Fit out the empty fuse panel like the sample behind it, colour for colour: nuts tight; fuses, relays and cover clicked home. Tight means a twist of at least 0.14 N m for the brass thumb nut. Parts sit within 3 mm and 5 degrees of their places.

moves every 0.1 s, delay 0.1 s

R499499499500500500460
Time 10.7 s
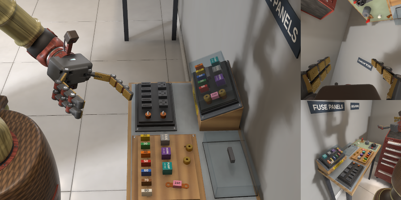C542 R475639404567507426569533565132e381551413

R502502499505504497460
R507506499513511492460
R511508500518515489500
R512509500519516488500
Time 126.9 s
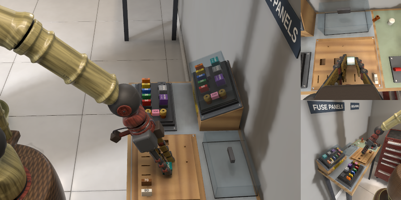C542 R510715422541591501502500400027e401587417

R498463508
R498461518
R499472534
R499487547
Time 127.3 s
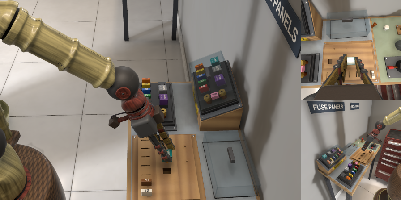C542 R510702426541591501502500400027e393584417

R499497552
R499497553
R498497553
R497498553
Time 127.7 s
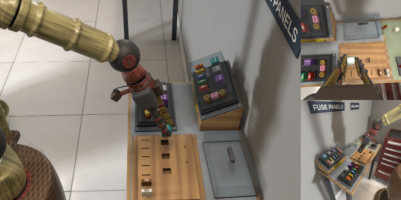C542 R510698447541591500502499400027e395584419

R497498553
R498497554
R498498553
R498498553501499500500
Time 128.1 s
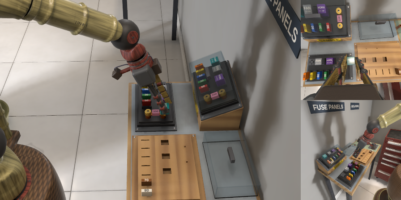C542 R509697470541591500502499400027e401585425

R498498553
R498497553
R498497552
R498498551
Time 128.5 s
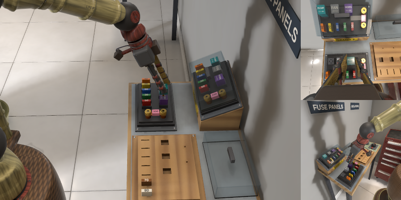C542 R509697494540592500502499400027e408588434

R498506545
R498514536
R498519519
R499518505
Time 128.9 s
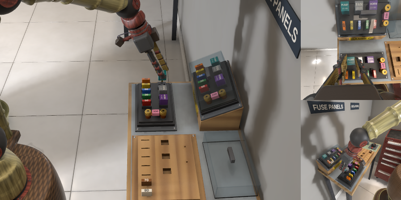C542 R508699512540592501502500400027e414592445

R499510498
Re501505501
R498498499
hold
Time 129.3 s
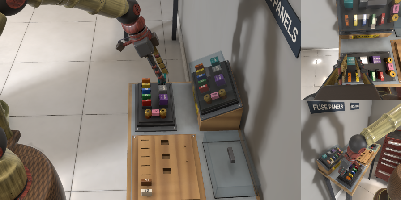C542 R508705515540592502503500400027e416594447

hold
R500499499
R500500499501500500500
R499502499
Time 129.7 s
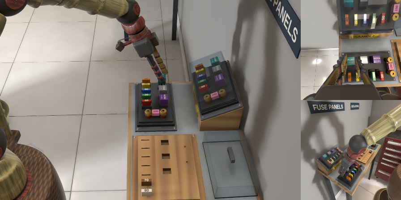C542 R508706515540592501503500400027e416594447

R498503499
R499504499
R498506500
R498512499
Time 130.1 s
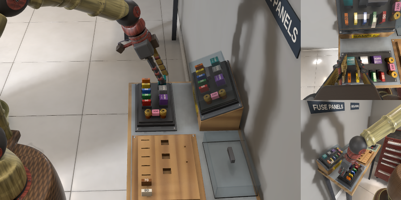C542 R509707515540591502503501400027e416594447

R498518499
R499520500
R499521500
R499522499
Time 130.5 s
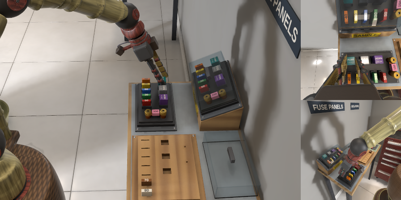C542 R508709515541591502503501400027e417595449

R499524499
hold
hold
R498512499
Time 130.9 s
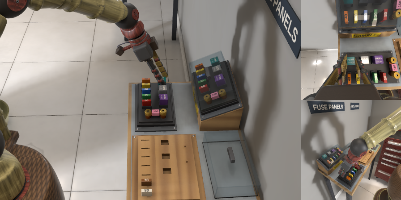C542 R508709515542591502503501400027e417596449

R498502499500500502510
R498499499500500502506
hold
hold
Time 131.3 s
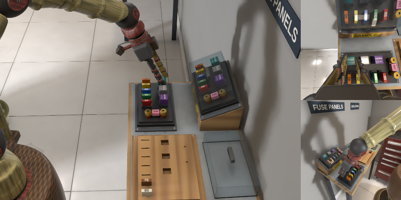C542 R509709515541591502503501400027e417595448

R498499500
hold
R498496498
R493485497
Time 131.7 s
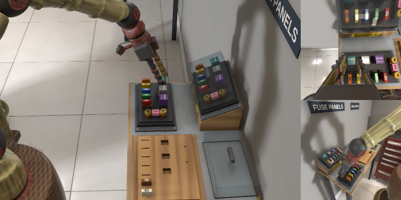C542 R508710515540591502503501400033e417595448

R489475493500499500497
R490473476499497501500
R495481458498495502500
R500489448495488504500
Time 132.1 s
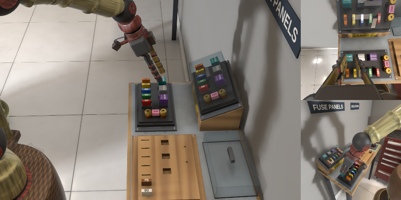C542 R505702511540592502505500400030e412591442

R502495445492481505500
R503498445490477506500
R503498445491476506500
R503498445491476506500
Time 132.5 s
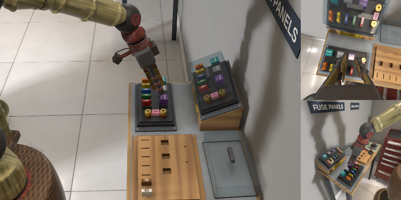C542 R506699488534594503529492405030e407587432

R504497445492476506500
R506497446492476506500
R509498446493475506500
R514498447493475507500
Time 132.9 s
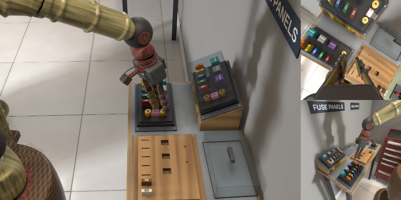C542 R508699468526597503558487420030e406585425

R520498449494475506500
R527498454495475506500
R533498459495475506500
R541498467495475506500
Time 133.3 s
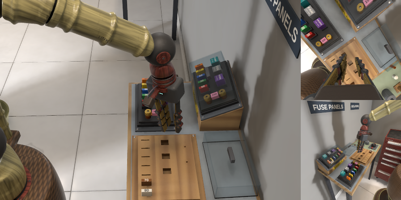C542 R517698444515599502587488452030e414586422

R547499475496475506500
R551499482497475506500
R551500486498476505500
R548501488499483503500
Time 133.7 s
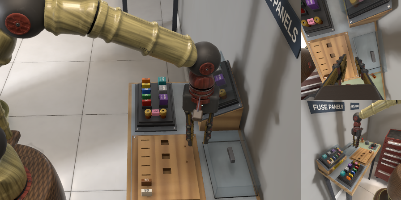C542 R537698433504600501599496488030e436593421

R544502488499491501500
R533506491500496500500
R521509495
R509506497
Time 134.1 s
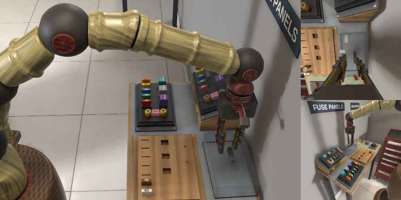C542 R556700428500600500600500506030e454603421

hold
hold
hold
R500508500
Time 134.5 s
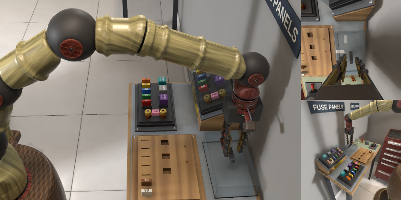C542 R558702427500600500600500506030e456605420

R500516500
R499517500
R499511500
R498504500500500499500
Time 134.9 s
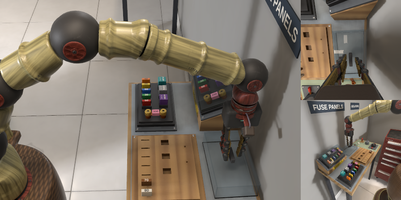C542 R558707428500600500600500506030e458607421

R498500500
hold
R499499499500499500470
hold
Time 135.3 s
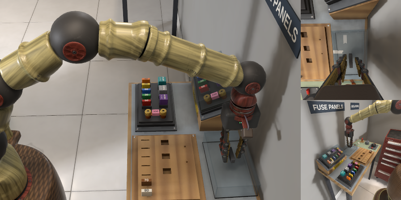C542 R558709428501600500600499506030e458607421

R499499499500500500500
hold
hold
hold
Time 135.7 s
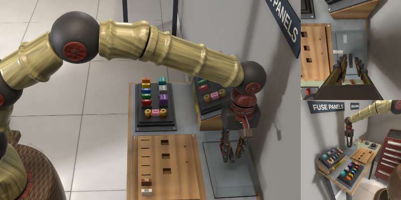C542 R558709428501600500600499506024e458607421

hold
hold
hold
hold
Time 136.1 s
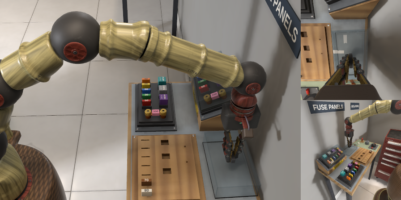C542 R558709428501600500600499506012e458607421

hold
hold
hold
hold
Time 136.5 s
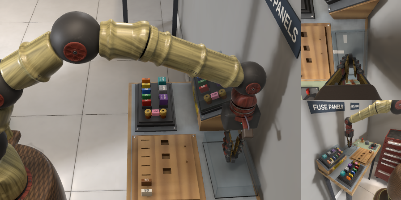C542 R558709428501600500600499506011e458607421

hold
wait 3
R499484500
R498471500
R490460499
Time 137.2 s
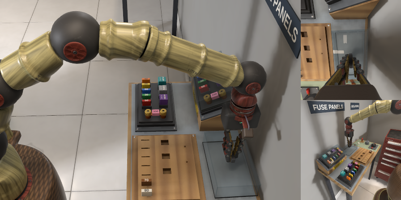C542 R558709428501600500600499506011e457606421

R478460499
R464469500
R452482501
R446492501500501501500
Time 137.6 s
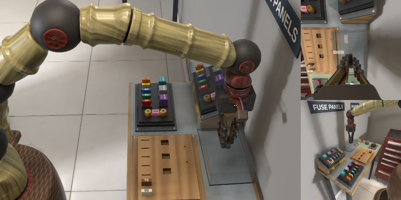C542 R550692428502600500600498506011e447598420

R446493501
R447494504
R448494509
R452495518
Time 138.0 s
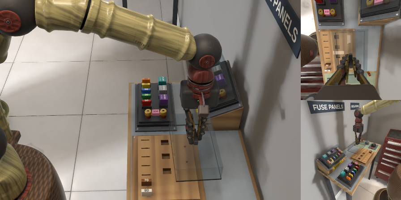C542 R527690429502600500600498505011e427588420

R457495528
R465496538500501501500
R474497544501501501500
R483497548
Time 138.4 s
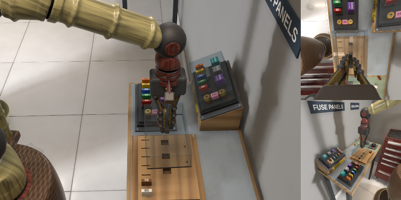C542 R510689438502600500600498505011e412584421

R489497551
R494498553
R497498554501501500500
R498498553
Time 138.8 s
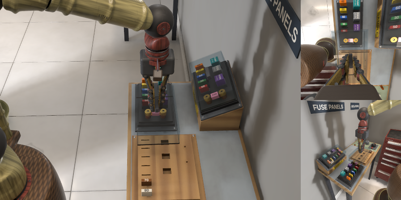C542 R504688462501600500600499504011e411584426

R498498553
R498498553
R498501551
R498514537
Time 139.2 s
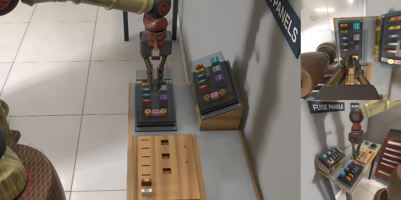C542 R503688485501600500600499504011e417586434

R498527520
R499528507
R500521501
R499511499
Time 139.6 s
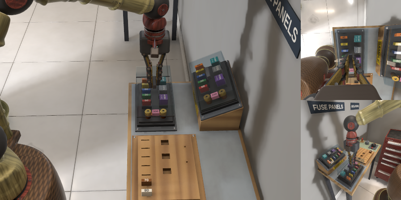C542 R502698496501600500600499504011e421589441

hold
hold
R500498499500501500500
R501500499
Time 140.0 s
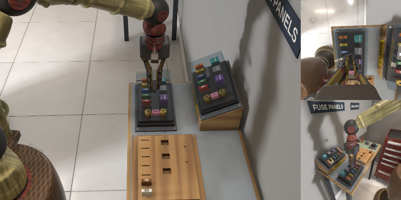C542 R502701496501600501600499504011e422590441

R501502499
R500503499
R499502499
R499503499
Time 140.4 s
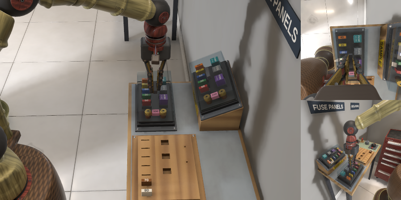C542 R503703496500600501600500503011e423591442

R499506499
R499509499
R499510499
R499514499
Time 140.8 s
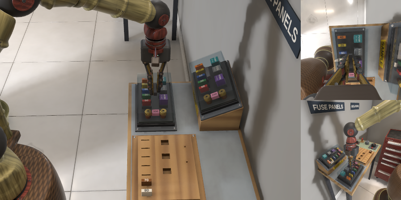C542 R503704496501600500600499503011e424591442

R499516499
R499518499
hold
hold
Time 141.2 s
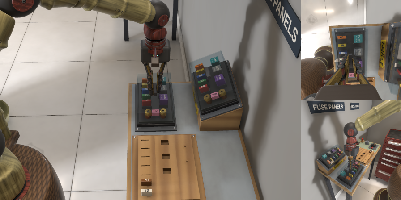C542 R503705496501600500600499503011e425592443

R499508499
R499500499
R499496499
R499495499
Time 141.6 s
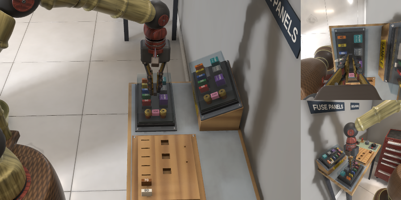C542 R503705496501600500600499503011e424592443

R499494499
hold
hold
R499496499
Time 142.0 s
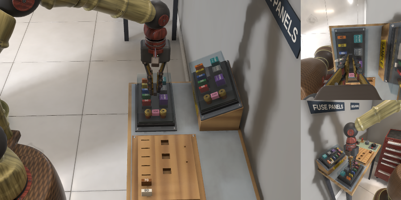C542 R503705496500600500600500503011e424591442

R499498499500500500513
hold
hold
hold
